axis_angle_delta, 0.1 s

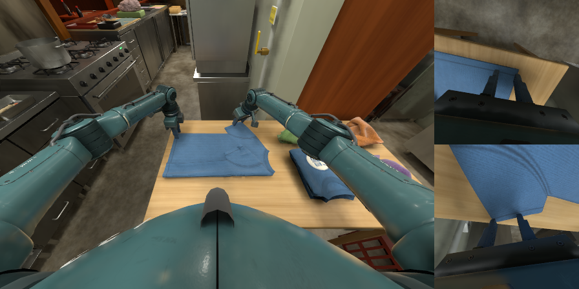R 699 -111 825, 36 21 -91, -50 87 0, 43. L 612 194 823, 0 0 -100, 100 0 0, 32. Base. Head 0 49. Camera 107 0 1317, 66 0 -75, 0 -100 0

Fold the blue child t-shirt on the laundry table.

right position: -0.6 0.1 -0.3
left position: -0.3 0.0 -0.3
base: 0.0 0.0 0.0
head: 0.1 0.0
